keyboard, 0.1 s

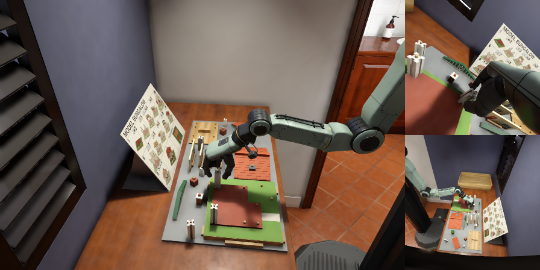R 46 709 773, -2 100 2, -99 -2 17, 21, tips 19 28 148, 20 84 150, 8 53 83, -13 49 74. Base. Camera 809, -1 57 82, 100 1 0

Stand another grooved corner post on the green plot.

> r9 x3 middle 0 0 1
